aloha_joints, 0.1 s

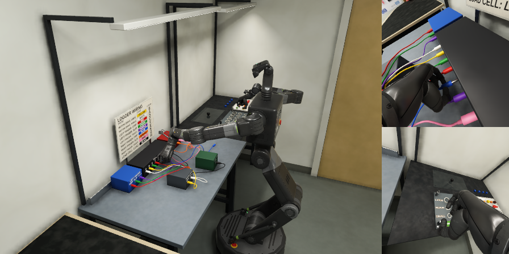R joints 105 125 -102 125 71 -58 37, 263 -533 1019, 8 15 -99, 87 -49 0, 17, tips 17 24 106, 17 69 108, 6 43 74, -10 40 66, -22 39 60. L joints 76 20 -100 58 56 -84 142, 601 223 849, 21 -12 -97, -2 -99 12, 0, tips 18 -36 105, 18 -58 108, 6 -45 63, -10 -43 56, -22 -42 51. Torso joints 354. Base. Camera -269 1770 1947, 36 -83 -43, -92 -39 -1
[1.323, 0.342, -1.752, 1.020, 0.975, -1.458, 2.475, 0.00, 0.018, -0.036, 0.105, 0.018, -0.058, 0.108, 0.006, -0.045, 0.063, -0.010, -0.043, 0.056, -0.022, -0.042, 0.051, 1.830, 2.177, -1.785, 2.174, 1.231, -1.015, 0.637, 0.18, 0.017, 0.024, 0.106, 0.017, 0.069, 0.108, 0.006, 0.043, 0.074, -0.010, 0.040, 0.066, -0.022, 0.039, 0.060, 0.354, 0.000, 0.000, 0.000]

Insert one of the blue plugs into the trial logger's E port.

[1.321, 0.330, -1.748, 0.986, 0.976, -1.445, 2.455, 0.01, 0.021, -0.058, 0.091, 0.024, -0.036, 0.093, 0.006, -0.045, 0.063, -0.010, -0.043, 0.056, -0.021, -0.041, 0.052, 1.830, 2.175, -1.785, 2.175, 1.229, -1.017, 0.640, 0.18, 0.017, 0.024, 0.106, 0.017, 0.069, 0.108, 0.006, 0.044, 0.073, -0.010, 0.040, 0.066, -0.022, 0.039, 0.060, 0.354, 0.000, 0.000, 0.000]
